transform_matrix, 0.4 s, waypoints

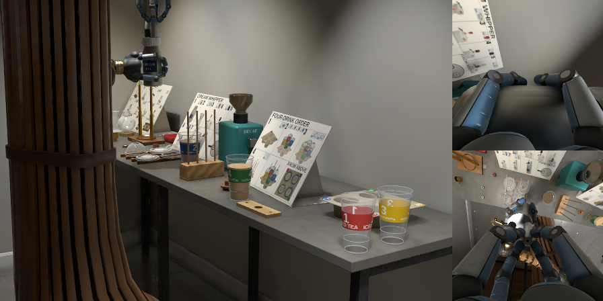R 517 20 618, 1 0 -100, -90 -44 -1, 24, tips 0 -20 180, 21 0 180, 0 23 180, -23 0 180. L 566 3 420, 70 -71 2, 50 51 70, 35, tips 0 32 175, 21 6 170, -5 -23 170, -22 -8 170. Base. Camera -1830 -1470 604, 88 43 -19, 44 -90 1
right matrix: 0.442 -0.897 0.013 0.517 -0.897 -0.442 0.000 0.020 0.005 -0.012 -1.000 0.618; gripper: 0.024; thumb: 0.000 -0.020 0.180; index: 0.021 0.000 0.180; middle: 0.000 0.023 0.180; ring: -0.023 0.000 0.180
left matrix: 0.512 0.498 0.700 0.566 0.484 0.506 -0.714 0.003 -0.710 0.704 0.018 0.420; gripper: 0.035; thumb: 0.000 0.032 0.175; index: 0.021 0.006 0.170; middle: -0.005 -0.023 0.170; ring: -0.022 -0.008 0.170
base: 0.000 0.000 0.000

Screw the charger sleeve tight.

right matrix: -0.232 -0.973 0.016 0.517 -0.973 0.232 0.002 0.020 -0.006 -0.016 -1.000 0.618; gripper: 0.006; thumb: 0.000 -0.006 0.171; index: -0.001 0.000 0.167; middle: 0.000 0.001 0.167; ring: 0.001 -0.001 0.167
left matrix: 0.505 0.505 0.700 0.565 0.492 0.498 -0.714 0.003 -0.709 0.705 0.003 0.421; gripper: 0.020; thumb: -0.002 0.013 0.166; index: 0.004 -0.004 0.162; middle: 0.004 -0.005 0.162; ring: -0.004 0.003 0.162
base: 0.000 -0.001 -0.001
